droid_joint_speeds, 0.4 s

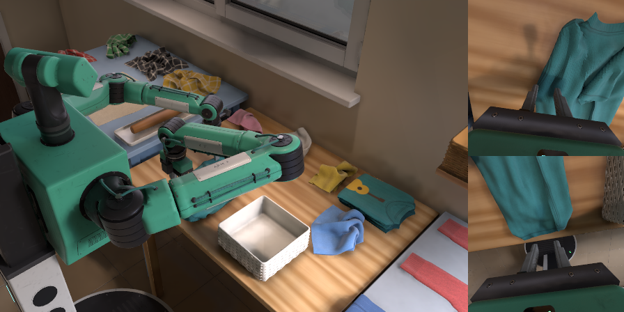R joints 97 21 -101 128 -90 79 -74, 371 -20 129, -1 1 -100, 0 -100 -1, 32. L joints 75 28 -85 89 77 -88 61, 623 107 46, 0 0 -100, 0 -100 0, 33. Torso joints 566. Base. Camera -235 -946 1114, 53 58 -62, 74 -68 0

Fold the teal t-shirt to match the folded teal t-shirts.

[0.00, 0.00, 0.00, 0.00, 0.00, 0.00, 0.00, 0.71, -0.05, -0.01, -0.02, -0.03, -0.05, 0.05, -0.01, 0.70, 0.000, 0.000, 0.000, 0.000]
